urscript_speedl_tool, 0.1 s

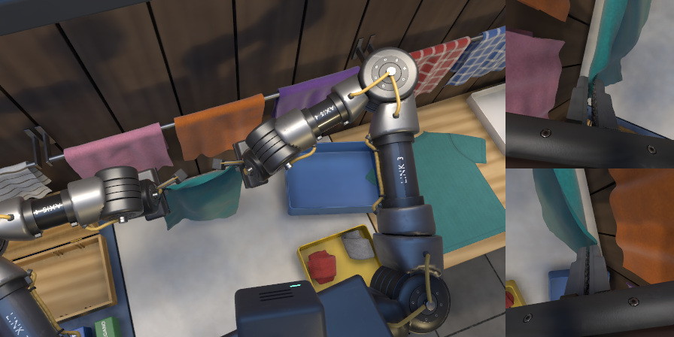R -30 885 412, -29 89 34, -29 -42 86, 2. L -225 888 346, 2 89 45, 30 43 -85, 6. Camera 1284, 0 91 42, 100 0 0

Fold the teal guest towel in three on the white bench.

speedl(in_tool([-0.012, 0.051, 0.079, -0.22, -0.07, -0.03]), a=5) # right
rq_move(254) # right
speedl(in_tool([-0.022, -0.045, 0.096, 0.25, -0.11, 0.07]), a=5) # left
rq_move(243) # left
